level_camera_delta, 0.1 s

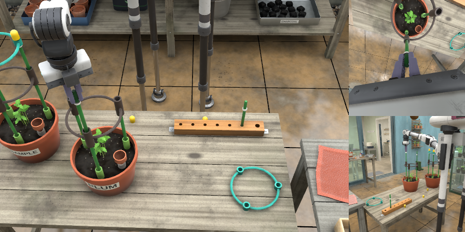R -272 710 676, 0 100 0, 89 0 46, 10. Base. Camera 1218, -2 76 65, 100 3 0

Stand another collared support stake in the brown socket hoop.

R500514500500500500490 B500500500
